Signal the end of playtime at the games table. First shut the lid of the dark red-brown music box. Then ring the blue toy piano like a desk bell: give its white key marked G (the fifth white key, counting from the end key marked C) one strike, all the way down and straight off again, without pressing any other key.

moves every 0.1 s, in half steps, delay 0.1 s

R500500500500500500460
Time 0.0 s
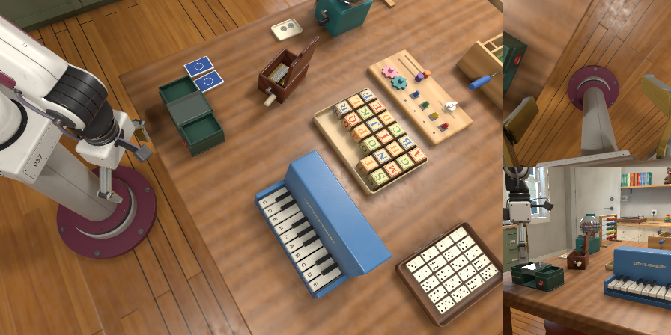C567 R436673322500600500474500403144

R514500508502502499460
R537498524506506494460
R568496544509508490500
R595494560512510487460
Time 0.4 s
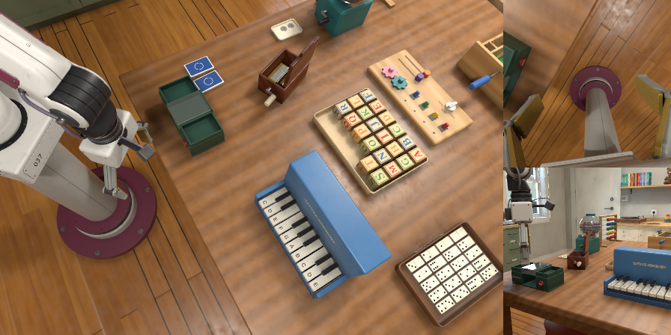C567 R439673324502600502472502404119

R613494574514512488460
R622492579515514486460
R626494582517514486460
R627492583517514484460
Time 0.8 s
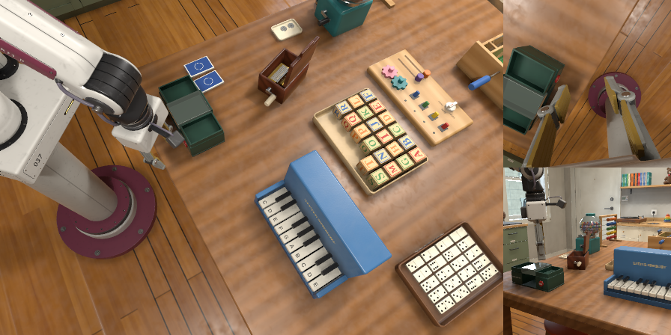C567 R456672335508599508466510406051

R627492583517512484460
R627492583515512484500
R627492583515512484500
R626494582515514484500
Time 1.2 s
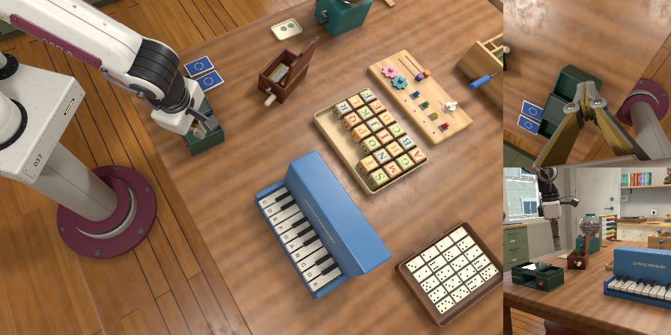C567 R474671346515598514462519410000

R626494582517514484500
R626494582517514484500
R627494583518514482500
R627494585516514482500
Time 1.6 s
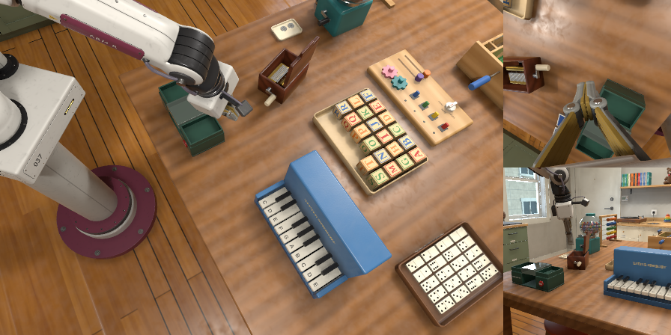C567 R496670360525594522457531415000

R627494583516514482500
R627494585515514484500
R627496583515514484500
R627496585515514484500
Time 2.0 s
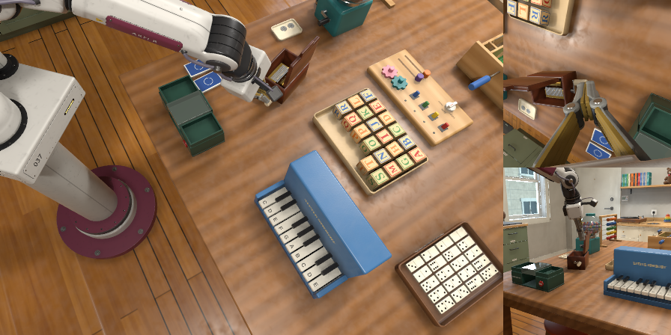C567 R516669373534590527454541421000

R627498585515514484500
R624498586516514482500
R613500581515512484500
R596502569515510486500
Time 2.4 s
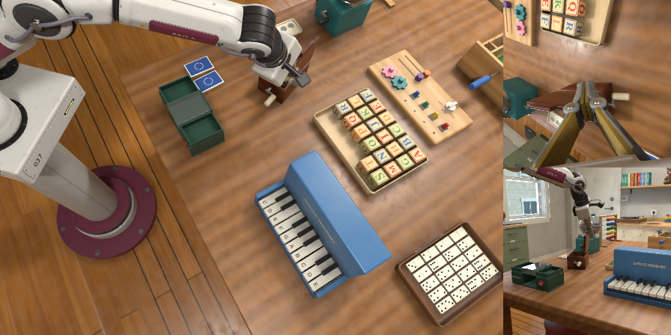C567 R536668386543585531452550428000

R583502559512508489500
R572504551510508488500
R564508551510508488500
R553514547510510488500
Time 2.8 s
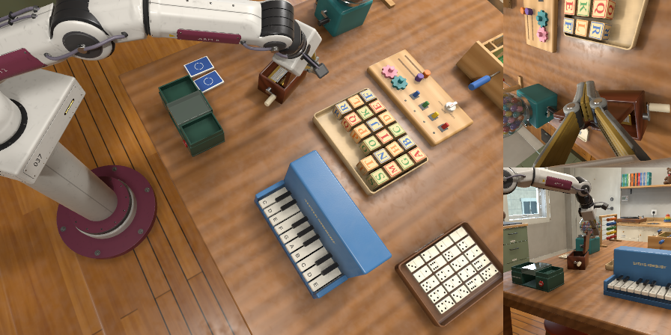C567 R549669395549580533451557434000

R535512536
hold
R510502507503502497500
hold
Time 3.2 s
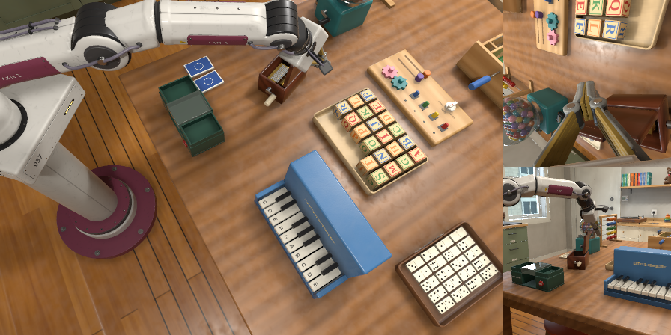C567 R554670400554577534451561438000

hold
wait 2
R500498500
hold
R502498499
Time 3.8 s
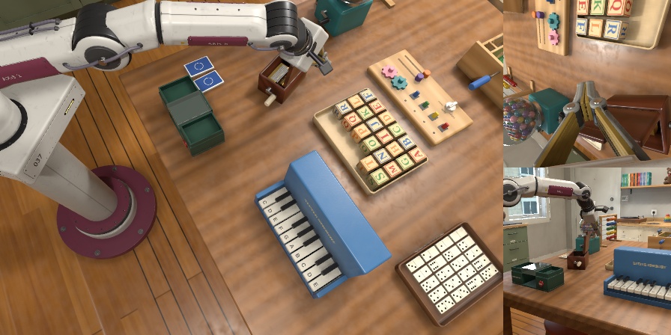C567 R554671400554577535452562438000

hold
hold
hold
hold
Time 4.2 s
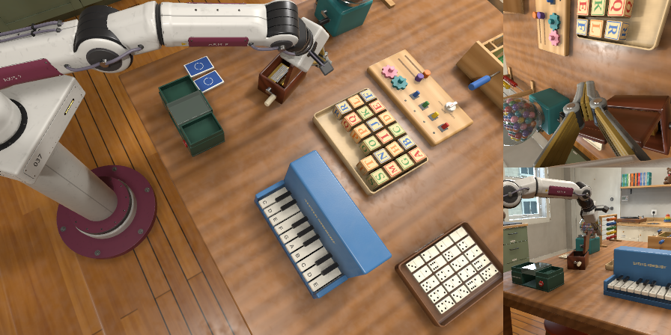C567 R555670400554577535452562438000

R488504511
R477508520
R468510530
R463514531
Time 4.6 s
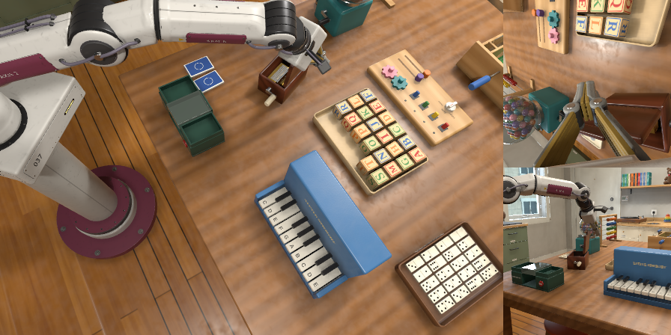C567 R553671402554576535452562438000

R463514533
R453508538
R437502548
R424502556
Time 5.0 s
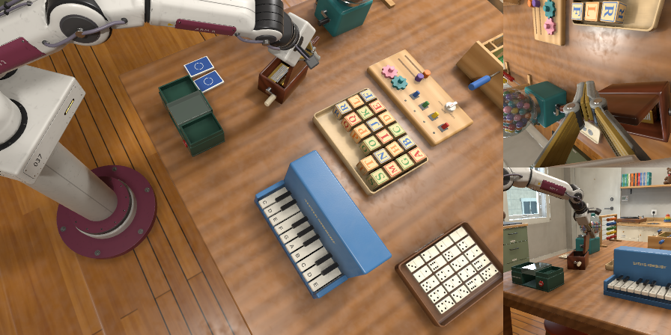C567 R548673406554576535452562438000

R422510558
R428524551
R435536547
R442548541
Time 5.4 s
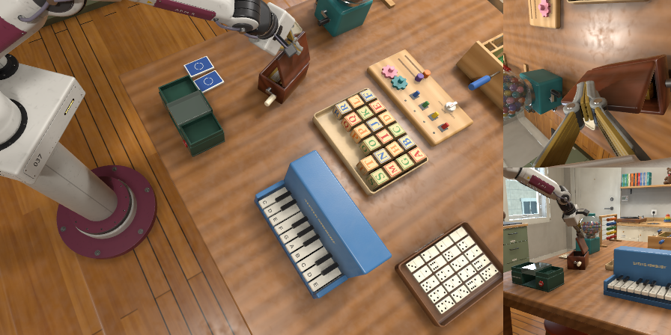C567 R536675416555576535452563439000

R449556537
R458562529
R468564524
R479560514
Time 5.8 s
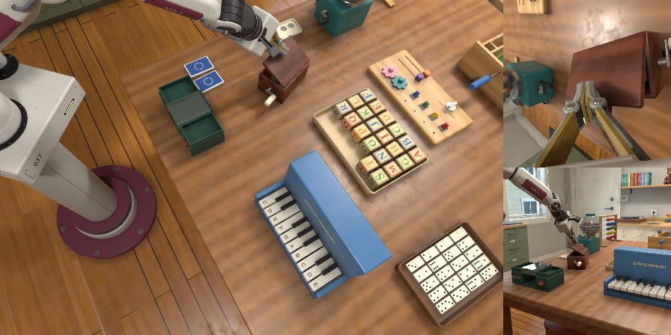C567 R528683422554576535452562438000

R486552510
R492544506
R495534503
R498524501
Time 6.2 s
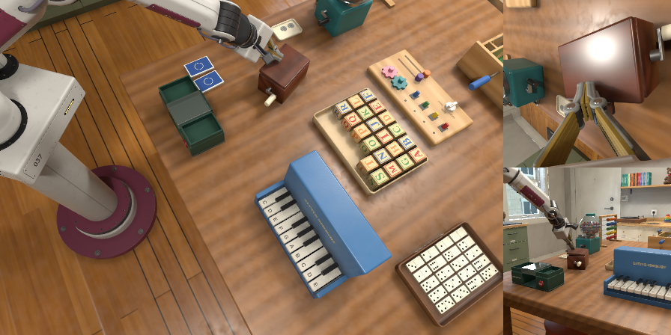C567 R526691424554577535452562438000

hold
hold
hold
R499504498
R497486482496500501500
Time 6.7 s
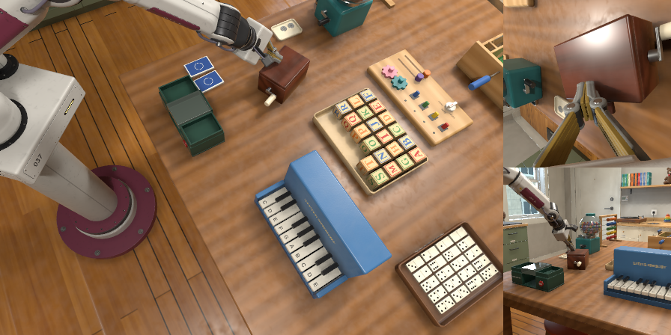C567 R525693424554576535452562438000

R495466461494500500500
R490448424490500499500
R486440395488500498500
R481446371485500500500
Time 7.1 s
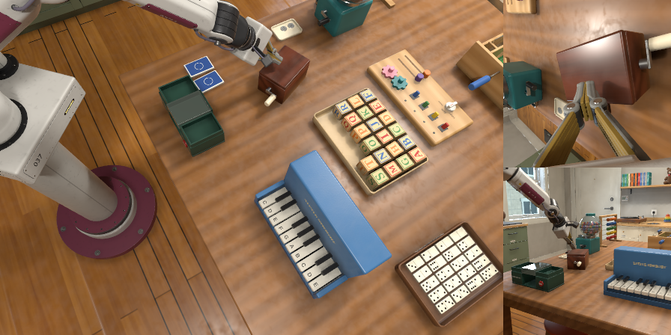C567 R524688417555577532452560436000

R478458359485500500500
R478468353485500500500
R477476349485502500500
R479482349485502500500
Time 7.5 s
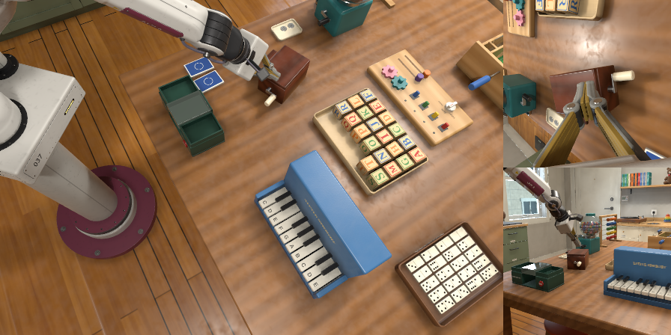C567 R521681395555579526452556432000

R480488347485502500500
R481494348485500500500
R482496346485500500500
R484500347485500500500
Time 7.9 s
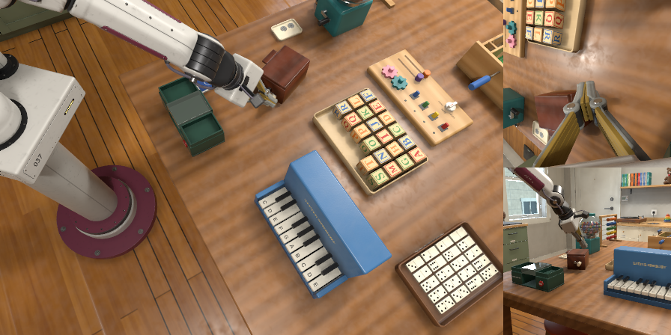C567 R518679375556580521452551429000

R486502347485502500500
R490504348485502500500
R492506347484502499500
R497508346484502499500
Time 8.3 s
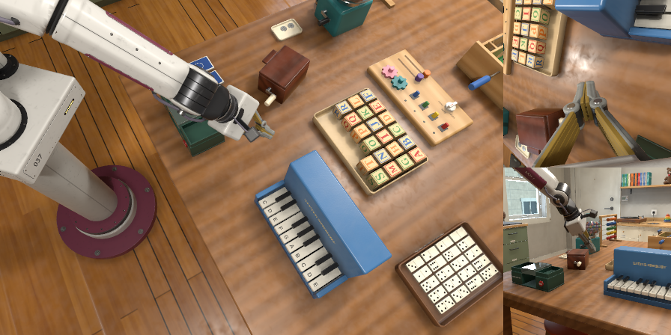C567 R515679351556582515452546425000

R498512347485502500500
R505516347485502500500
R511518349485500500500
R518522351485500500500
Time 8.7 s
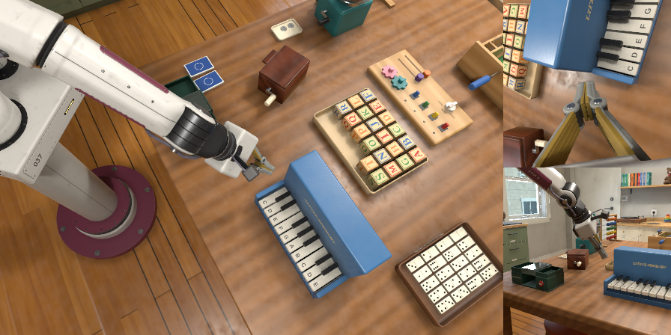C567 R515681324556582507452540422000

R528526354484500497500
R544532361486502498500
R560538372484502497500
R566538401486502498500
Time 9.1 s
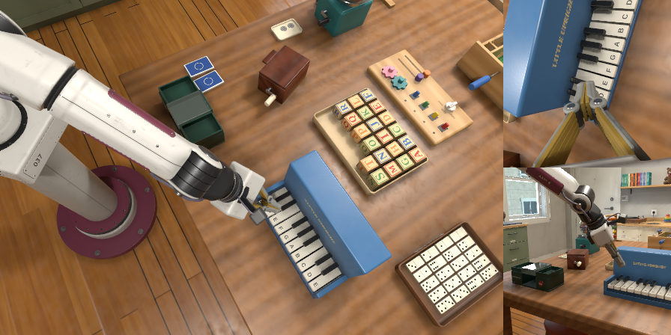C567 R520685301556583501452534419000

R563532431488502498500
R545522463
R526510483494502498500
hold
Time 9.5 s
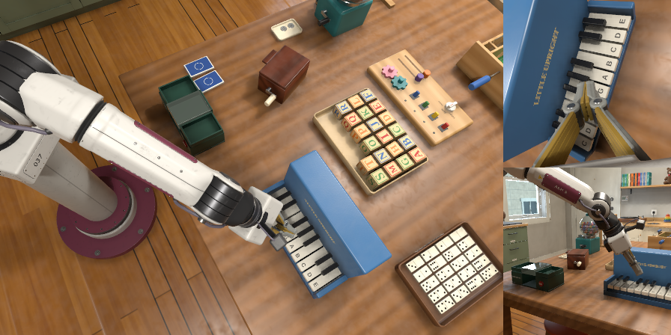C567 R528690290556582496452529417000

hold
hold
hold
hold
hold
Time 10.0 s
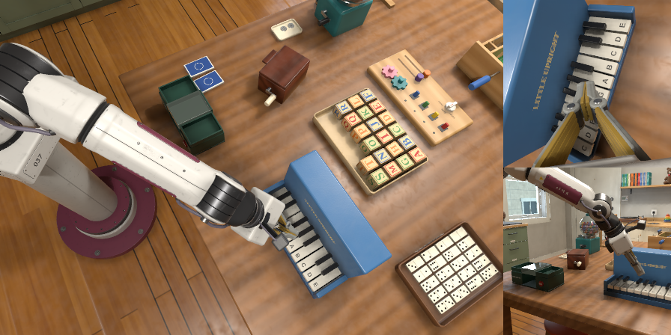C567 R529690289557582495452528417000

R499502502
hold
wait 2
R499520502
R499542504
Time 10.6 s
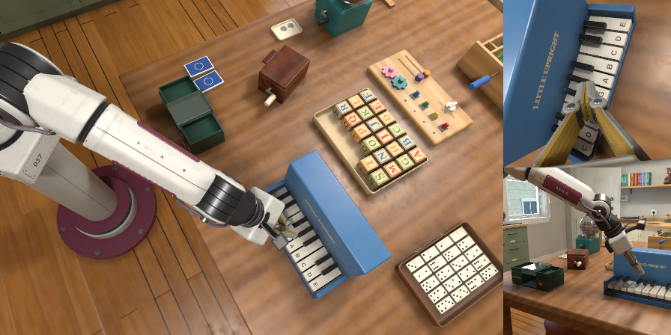C567 R529690290557582495452528417000

R499558504
R499560502
R500560500
R500560500
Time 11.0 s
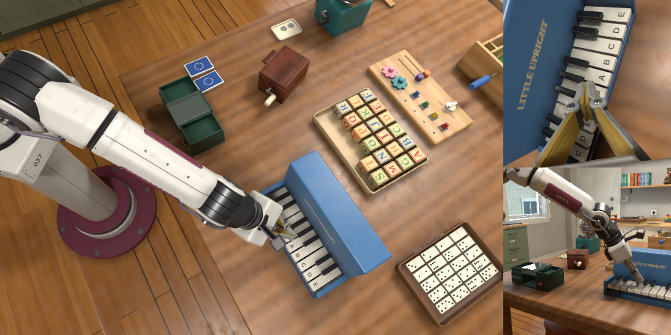C567 R529699290557582495452528417000

R500546500
R500522500
R500470500
R496426499
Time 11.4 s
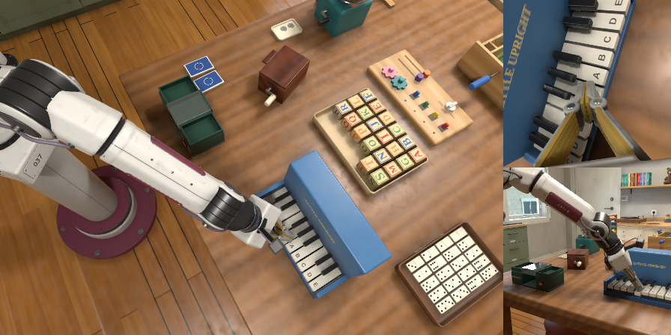C567 R529705290557582495452528417000

R485384495
R467366492500500500540
R443368489500500500540
R423378485502500501540
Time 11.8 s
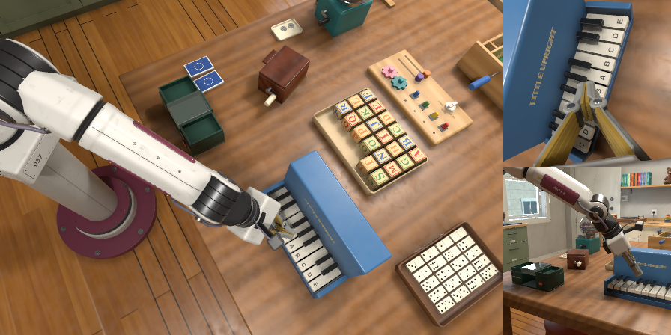C567 R526688289557582495452529417000

R419400486501500502540
R429426487501500502540
R452456492499500502540
R474478496500500500540
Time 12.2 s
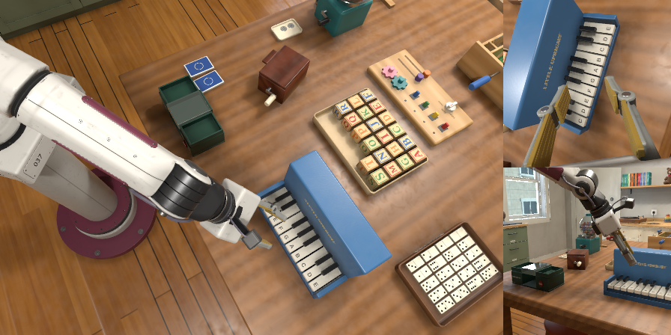C567 R515673287557582495452529417066

R492492500500498500540
R498498499500500500540
R500500500499500502536
hold
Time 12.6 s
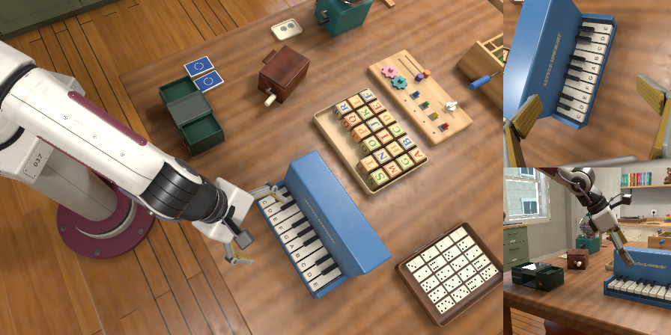C567 R513671287557582495452529417144

hold
hold
hold
hold
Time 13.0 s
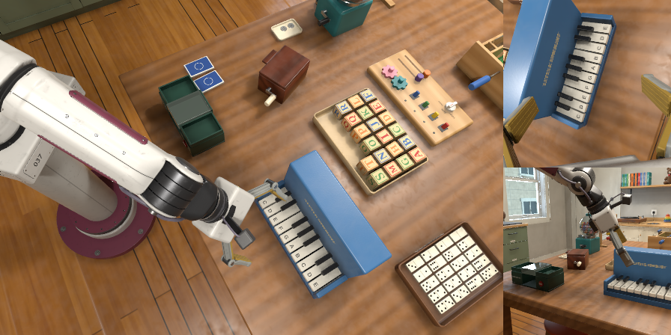C567 R513671287557582495452528417144

hold
hold
hold
hold
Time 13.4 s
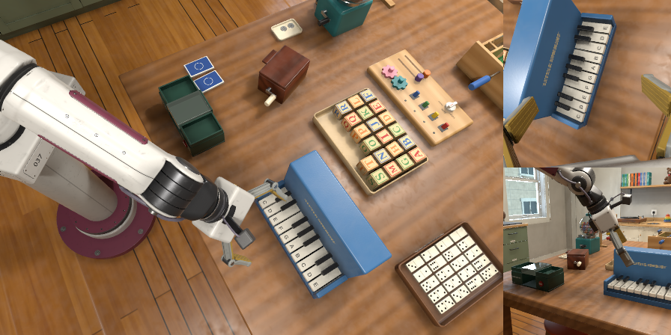C567 R513671287557582495452528417144

hold
hold
hold
hold
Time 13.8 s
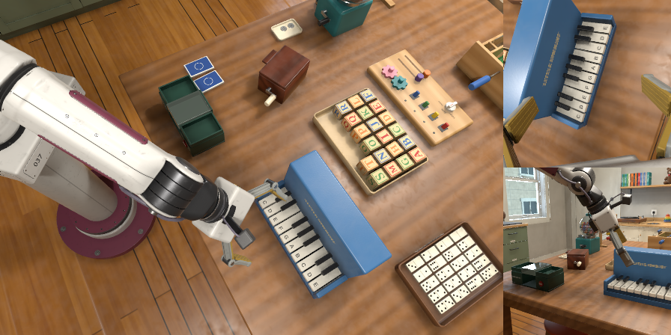C567 R513671287557582495452528417144

done
